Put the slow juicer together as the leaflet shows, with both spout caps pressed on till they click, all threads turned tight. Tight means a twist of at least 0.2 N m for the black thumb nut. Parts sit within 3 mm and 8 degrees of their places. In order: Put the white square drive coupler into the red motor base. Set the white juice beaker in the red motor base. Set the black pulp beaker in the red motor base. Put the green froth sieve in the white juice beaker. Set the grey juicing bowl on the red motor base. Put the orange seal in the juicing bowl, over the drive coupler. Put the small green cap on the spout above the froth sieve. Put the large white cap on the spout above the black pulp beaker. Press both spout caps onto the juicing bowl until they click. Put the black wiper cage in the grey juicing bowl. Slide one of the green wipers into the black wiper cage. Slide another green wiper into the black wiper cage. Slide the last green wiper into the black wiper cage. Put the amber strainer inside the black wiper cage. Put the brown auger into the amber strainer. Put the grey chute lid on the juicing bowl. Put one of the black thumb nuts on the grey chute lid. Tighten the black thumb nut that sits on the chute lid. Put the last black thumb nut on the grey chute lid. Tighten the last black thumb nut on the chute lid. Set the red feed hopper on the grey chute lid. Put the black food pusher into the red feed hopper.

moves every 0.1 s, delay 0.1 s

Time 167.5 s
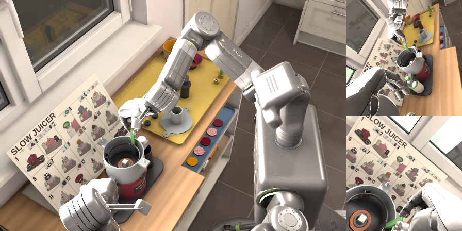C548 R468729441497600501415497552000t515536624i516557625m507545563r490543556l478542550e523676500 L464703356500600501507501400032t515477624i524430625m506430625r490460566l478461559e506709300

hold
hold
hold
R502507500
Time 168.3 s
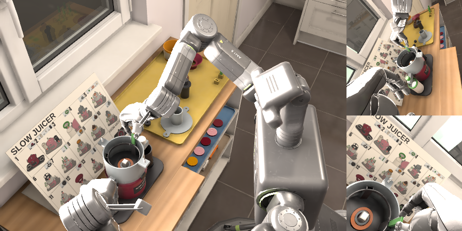C548 R469735441497600501415497552001t515535625i516557626m507545563r490543556l478542550e522679501 L464703356500600501507501400032t515477624i524430625m506430625r490460566l478461559e506709300

R502508501t501506498i501494498m500500501
R502504501m500499502r500500502l501500502
Rt501505499i501494498l501499502
Rt501504499m500500502r500499502
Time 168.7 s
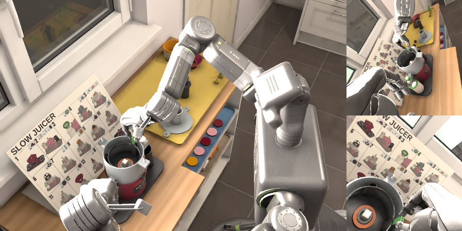C548 R469738441497600501415497552000t515536624i516558626m507544564r490542557l478541552e521681501 L464703356500600501507501400032t515477624i524430625m506430625r490460566l478461559e506709300

Rm500500502l500499501
Ri501494498l500500501
Rt500502499i500497499
Rt500501500i500500501m500500499r500501499l500500499
Rt500499500i500501500l500500499
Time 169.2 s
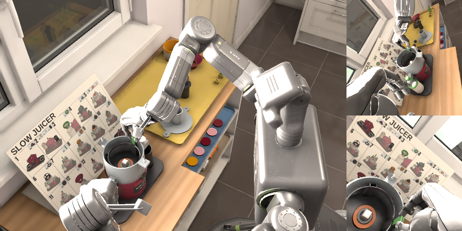C548 R469738441497600501415497552001t515535624i516559626m507544566r490541559l478541554e521681501 L464703356500600501507501400032t515477624i524430625m506430625r490460566l478461559e506709300

Rt500498500i500501499
Rt500497500i500502499
Rt500496501i500502500
Rt500495501i499502500
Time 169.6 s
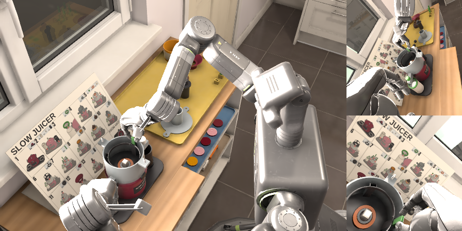C548 R469738441497600501415497552002t515535624i516561626m507544565r490542558l478541553e521681501 L464703356500600501507501400032t515477624i524430625m506430625r490460566l478461559e506709300

hold
R502496504t500494501i500501500
R503486509t500493501e508493507
R507476520t500496501m500500501r500499501l501500501e517490517
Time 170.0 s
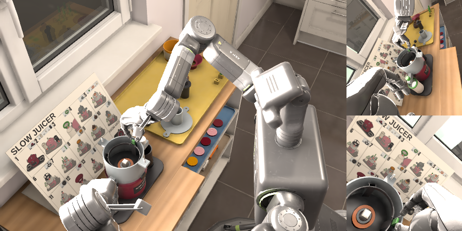C548 R469737442498600501415497552007t515531624i515563626m507544565r490542558l478541553e521681501 L464703356500600501507501400032t515477624i524430625m506430625r490460566l478461559e506709300

R513471532t501501500m500500502r500500503l501499503e525491526
R519478543t500502500r500501504l501498503e531499537
R525489549500499500500t500502500m500500502r500500504l501498503e536506542
R529499551i500499500m500500502l501499503e539513544
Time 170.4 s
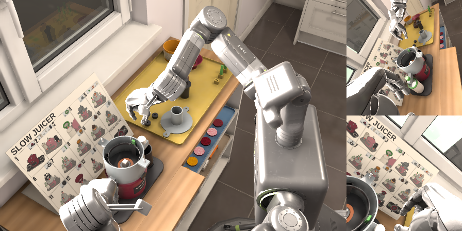C548 R474728455497600501415497552008t515530625i516563626m507544567r490542561l479539556e530678511 L464703356500600501507501400032t515477624i524430625m506430625r490460566l478461559e506708300

R530502551r500500502l500500502e542517542
R530502550500500499500m499500502r500500502e545520540
R531503551m499500502l500500501e548525537
R531503550m500500502r500499501l500500501e550528533
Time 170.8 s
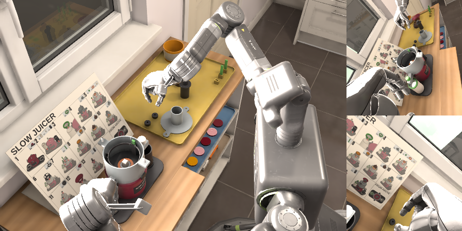C548 R486729475497600500414498551007t515531625i516562626m506544569r490542564l479538558e548684529 L464703356500600501507501400032t515477624i524430625m506430625r490460566l478461559e506709300

R530503550m500500502
R530502550500499499500m500500502r500499501l500501501
R530503550m500500502
R531503550m500500502r500499501
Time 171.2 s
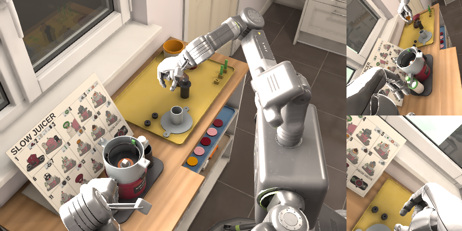C548 R498730496498600500414498550007t515531625i516562626m506544572r490541565l478539559e569697541 L464703356500600501507501400032t515477624i524430625m506430625r490460566l478461559e506708300

R530502549m500500502
R530502549
R530502550501500499500
R530503550e537540493
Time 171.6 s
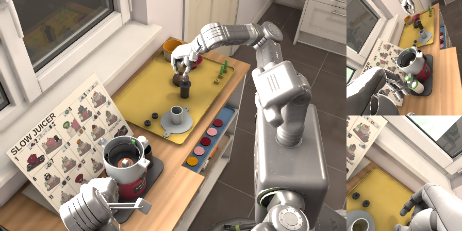C548 R510732516498600500414498550007t515531625i516562626m506544574r490540566l478539560e590715544 L464703357500600501507501400032t515477624i524430625m506430625r490460566l478461559e506708300

R531504549e535539491
R530507547500499499500e531537489
R532510547
R532513545
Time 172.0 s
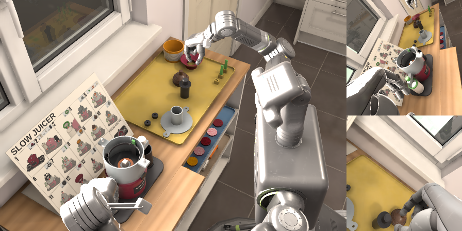C548 R523735536499600500413500550007t515531625i516562626m506544574r490540566l478539560e605730541 L464703357500600501507501400032t515477624i524430625m506430625r490460566l478461559e505709300

R533518542e527529482
R534522540e524527481
R534526537e524527479
R534530535e523524478
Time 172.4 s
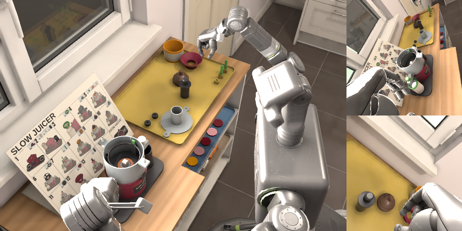C548 R537742554500600500413500550007t515531625i516562626m506544574r490540566l478539560e616742534 L464703357500600501507500400032t515477624i524430625m506430625r490460566l478461559e506708300

R533532532e521522478
R532533530e518519479
R531533527500499499500e516518480
R525527522e511512485
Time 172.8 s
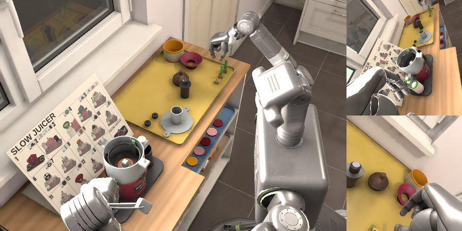C548 R550756567500600500413500549007t515531625i516562626m506544574r490540566l478539560e625752525 L464703357500600500507500400032t515477624i524430625m506430625r490460566l478461559e506709300

R519521516
R511511509
hold
hold
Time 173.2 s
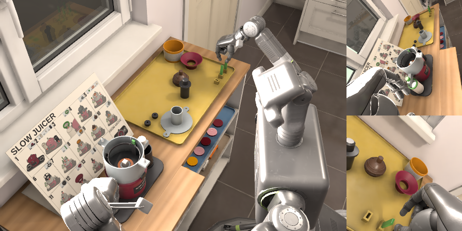C548 R557764573500600500413500549007t515531625i516562626m506544574r490540566l478539560e628755520 L464703357500600500507500400032t515477624i524430625m506430625r490460566l478461559e506709300

R499499499
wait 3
R499498499
R498498498
hold
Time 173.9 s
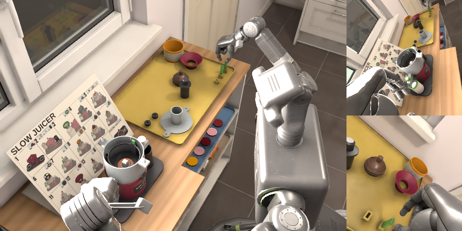C548 R557764573500600500413500549007t515531625i516562626m506544574r490540566l478539560e628755520 L464703357500600500507500400032t515477624i524430625m506430625r490460566l478461559e506708300

hold
hold
R499508498501502500500t500497500i499504500
R498516497501503500500
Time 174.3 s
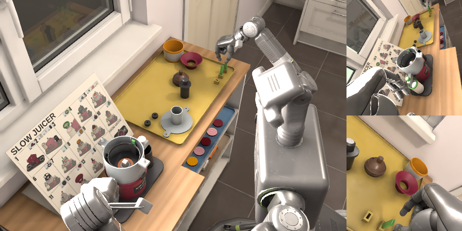C548 R557764573500600500413500549007t515531625i516562626m506544574r490540566l478539560e628755520 L464703357500600500507500400032t515477624i524430625m506430625r490460566l478461559e506708300

R499519498e503510491
R499515499500501501500e501508493
R500509499e500506495
R500503499
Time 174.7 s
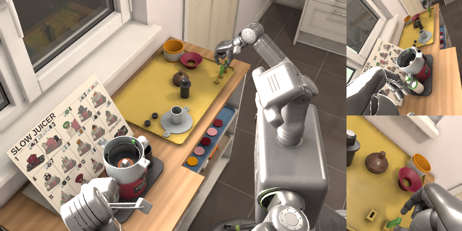C548 R556770572500600500414500551011t515528625i515566626m506544574r490540566l478539560e629758517 L464703357500600500507500400032t515477624i524430625m506430625r490460566l478461559e506709300

hold
hold
Rt500505500i500496500
Rt500507500i500493500
Rt500507500i501493500
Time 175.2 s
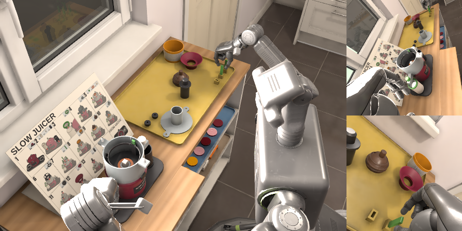C548 R556771572499600500414499551010t515529625i515565626m506544574r490540566l478539560e629759516 L464703357500600500507500400032t515477624i524430625m506430625r490460566l478461559e506708300

Rt500506500i501493500
Rt500506500i501493500
Rt501505498i501494498
Rt501510496i502490495m500500497r500500498l501500498
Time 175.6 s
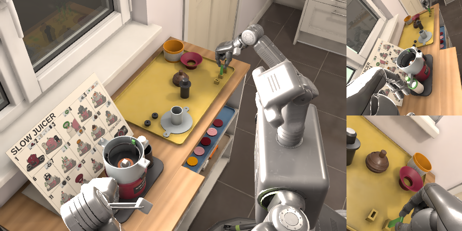C548 R556771572499600501414499551001t515535626i516559627m506544574r490540566l478539560e629759516 L464703357500600500507500400032t515477624i524430625m506430625r490460566l478461559e506708300

Rt502515494i503485493r500500497
Rm500500497r500500497l501500497
R500498500t502515495i502486495m500500497r500500497
R500491499m500500497r500500497l501500498
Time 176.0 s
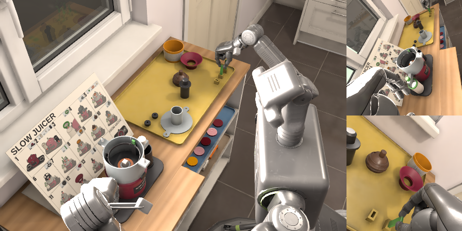C548 R556771572499600500414499551000t515536624i517557625m506544571r490540564l479539557e629759516 L464703357500600500507500400032t515477624i524430625m506430625r490460566l478461559e506708300

R499482499m500500497r500500497l500500498
R498475497
R495472494500499499500m500500497r500500497l500500498e494490512
R486469483500496499500e490490514
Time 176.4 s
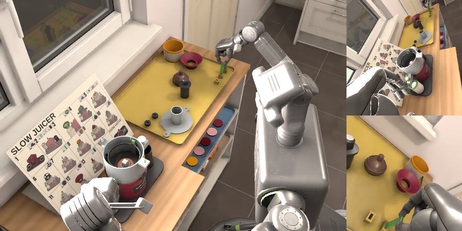C548 R556766572499600501414499551000t515536624i517557626m506544568r490540560l479539555e629757518 L464703357500600500507500400032t515477624i524430625m506430625r490460566l478461559e506708300

R477467473500493500500m500500497r500501497l500501498e488489516
R474472467500489500500e489488515
R475480466499486500500m500501498l500501498e489490513
R473482463499483500500m500501498r499501499l500501499e487490513
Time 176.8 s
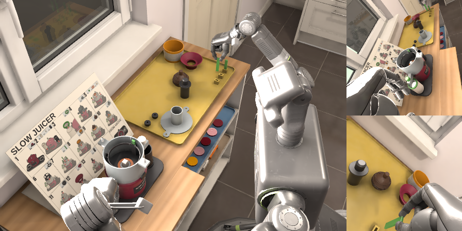C548 R549754563500600501410500543000t515536624i517557626m506544565r490541557l479540552e625752524 L464703357500600500507500400032t515477624i524430625m506430625r490460566l478461559e506709300

R470482459500481500500e485488515
R467482455500480500500e482485517
R467483454500480500500r500502499l500501499e480483518
R466482454499479500500e478479519
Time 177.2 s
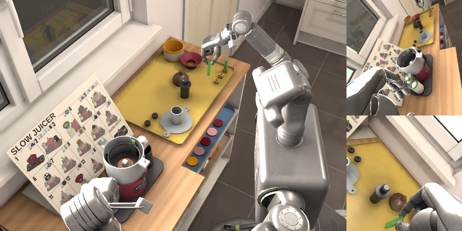C548 R537747547500600501402500519000t515536624i517557626m506545563r490541556l478541551e619747530 L464703357500600500507500400032t515477624i524430625m506430625r490460566l478461559e506709300

R467482454499479500500e475476519
R467482455499480501500
R467482454500480501500
R468483455500480501500
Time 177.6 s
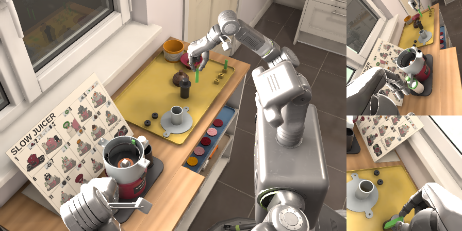C548 R523740528500600500401500490000t515536624i517557626m506545563r490543556l478542550e609737538 L464703357500600500507500400032t515477624i524430625m506430625r490460566l478461559e506708300

R468482454499479501500
R467482454499479500500
R467482455499480500500
R467482455500480501500
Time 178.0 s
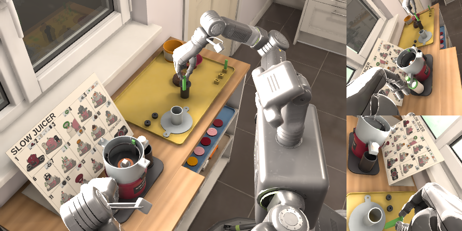C548 R510733509500600500408500462000t515536624i517557626m506545563r490543556l478542550e596721544 L464703357500600500507500400032t515477624i524430625m506430625r490460566l478461559e506708300

R467482455499480501500e459457498
R468482455499480501500t503515495
R467481455499480501500
R467482454500479501500
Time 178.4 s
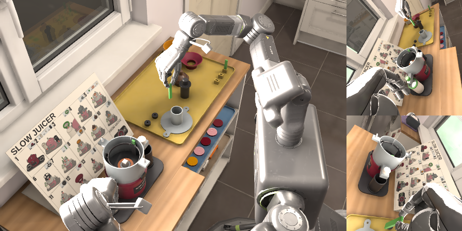C548 R497726491500600500422500437000t515536624i517557626m506545563r490543556l478542550e578703543 L464703357500600500507500400032t515477624i524430625m506430625r490460566l478461559e506708300

R468482455500480501500e451468480
R468482454499480501500e450470475
R469482455499480501500e449476471
R471484459499480501500e452483470
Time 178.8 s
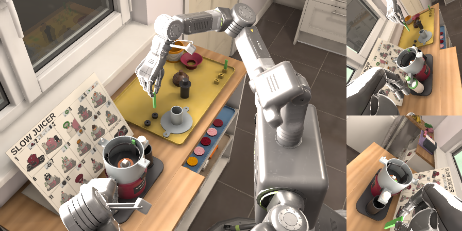C548 R483719473500600500443500418000t516536624i517557626m506545563r490543556l478542550e558689535 L464703357500600500507500400032t515477624i524430625m506430625r490460566l478461559e506708300

R475487464500480501500e456489470
R479491471500480501500e462494472
R482495475500480500500e465499473
R480498473499484500500e465499470
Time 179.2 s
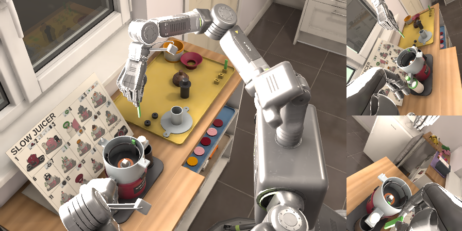C548 R472714458500600500469500405000t516536624i517557626m506545563r490543556l478542550e539684523 L464703356500600500507500400032t515477624i524430625m506430625r490460566l478461559e506708300

R475501467499487500500
R469508461500490500500
R466514458500492500500
R467520461500493501500e467509455
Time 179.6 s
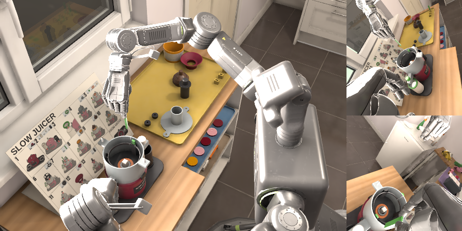C548 R461715445500600499489499401000t516536624i517557626m506545563r490543556l478542550e524684509 L464703356500600500507500400032t515477624i524430625m506430625r490460566l478461559e506708300

R471522466500493501500
R479520476500495501500
R487515485500496501500
R494507494
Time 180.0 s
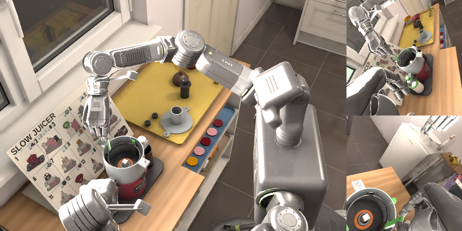C548 R449724430501600500499500400000t516536624i517557626m506545563r490543556l478542550e512689492 L464703356500600501507501400032t515477624i524430625m506430625r490460566l478461559e506708300

hold
hold
hold
R501499501
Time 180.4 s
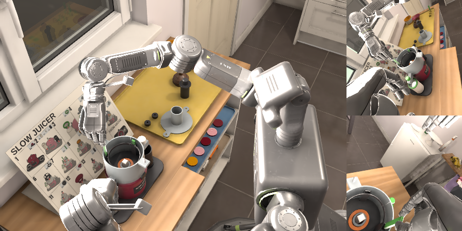C548 R447726428500600500500500400000t516536624i517557626m506545563r490543556l478542550e511690489 L464703356500600501507501400032t515477624i524430625m506430625r490460566l478461559e506708300

hold
hold
R502499502
R503499503
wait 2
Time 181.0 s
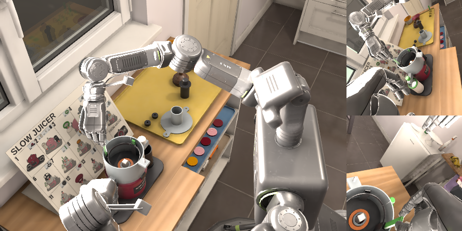C548 R447726429500600500500500400000t516536624i517557626m506545563r490543556l478542550e511690489 L464703356500600501507501400032t515477624i524430625m506430625r490460566l478461559e506708300

hold
R501500500499501500500
R502501500498502500500
R502503500
R502504501
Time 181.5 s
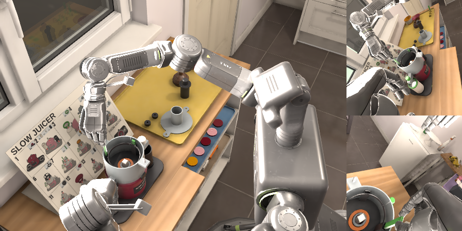C548 R447727429500600499499499400000t516536624i517557626m506545563r490543556l478542550e511691491 L464703356500600501507501400032t515477624i524430625m506430625r490460566l478461559e506708300

R501504501
R501504501
hold
hold
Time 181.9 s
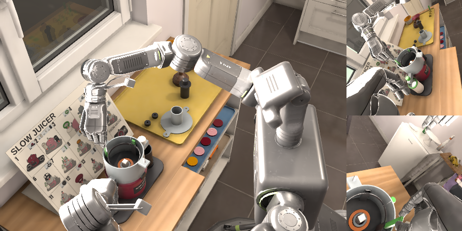C548 R447729428500600498498498400000t516536624i517557626m506545563r490543556l478542550e511692491 L464703356500600501507501400032t515477624i524430625m506430625r490460566l478461559e506708300

hold
R502506501t503513496i501487496
R502514501t503511497i501490497
R501519502t502509497i501491497
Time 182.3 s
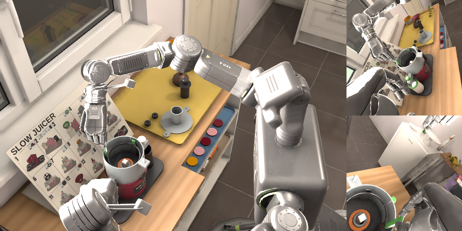C548 R448730428500600498498498400000t516536624i516558626m506545563r490543556l478542550e511692492 L464703356500600501507501400032t515477624i524430625m506430625r490460566l478461559e506708300

R501518502t501507498i501492497l501500501
R501514501t501506498i501493498m500500501r500500501e500505502
R502509500t500506498m500499502l501499501
Ri501494498r500499502l500499502
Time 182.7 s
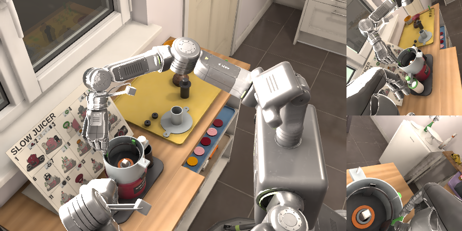C548 R447737429500600498498498400001t517536625i516558626m506545563r490543556l478542551e511696494 L464703356500600501507501400032t515477624i524430625m506430625r490460566l478461559e506708300

Rt500505498m500499502r500499502
R501499502500501500500m500500502
Rt501505499m500500502r500500501l501499501
R501499501i501495499r500500501
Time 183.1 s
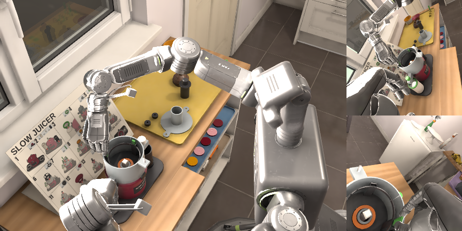C548 R448738429500600498498498400001t516535624i516558626m507544565r490542558l478541553e511696494 L464703356500600501507501400032t515477624i524430625m506430625r490460566l478461559e506708300

Rt500503499i500498499
Rt500500499i499500500m500500499r500500499l499501499
Rt500499500i500501500r500500499
Rt500498500i500501500
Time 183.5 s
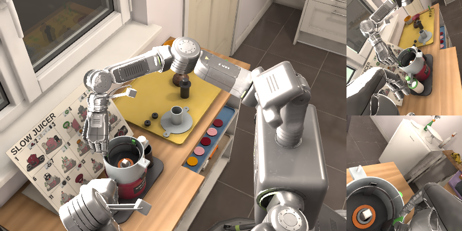C548 R448738429500600498498498400001t516534624i516559626m507544566r490542559l478540553e511696494 L464703356500600501507501400032t515477624i524430625m506430625r490460566l478461559e506708300

Rt500498500i500502500
Rt500498500i500502500
Ri500503500m500500502r500500502l501500501
Rt499499500r500500503l501498503
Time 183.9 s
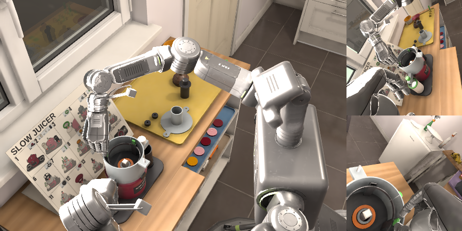C548 R448738429500600498498498400005t516532624i516560626m507544566r490542558l477541553e511696494 L464703356500600501507501400032t515477624i524430625m506430625r490460566l478461559e506708300

R503493504m500500502r500500504l501499502
R507484509500501500500t499500500m500500502l501498503
R514478517500504500500m500500502r500500502l501499503
R522480527500508500500m500500502r500500502e523486533
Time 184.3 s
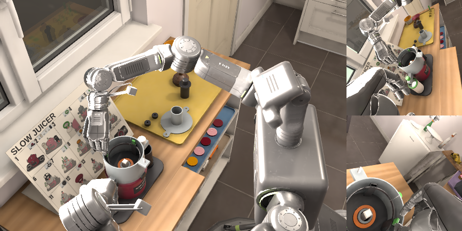C548 R448736430500600498497498400007t515531624i516562626m507544568r490542562l479540555e512695495 L464703356500600501507501400032t515477624i524430625m506430625r490460566l478461559e506708300

R528488537500512500500m500500502l500500502e530488543
R532499543500515500500m500500502r500500502e538493549
R535507546500518500500m500500502r500499501l500500501e544499551
R536509547500519500500m499500502r500499501l500500501e549502549
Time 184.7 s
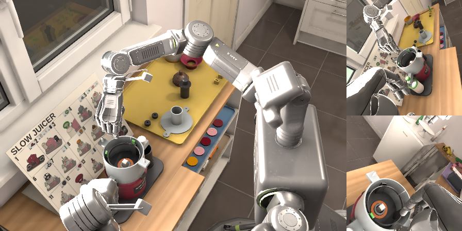C548 R458731443499600499482498402006t515531624i516563626m507544571r490542564l479539558e524690512 L464703356500600501507501400032t515477624i524430625m506430625r490460566l478461559e506709300

R536508547499519500500m499500502e551503543
R537510548500519499500m500500502r500499501e552507538
R537509548500519499500e554511534
R536509547500519499500m500500501e555516530
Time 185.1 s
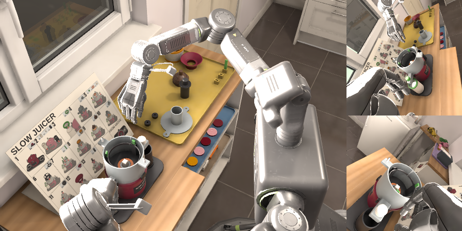C548 R473735462499600498456498410006t515531624i516563626m506544573r490541566l478539559e545691530 L464703356500600501507501400032t515477624i524430625m506430625r490460566l478461559e506708300

R535509547500519500500e556522526
R536509547500519499500e555527521
R537510547501518499500e556532517
R536509547501518499500
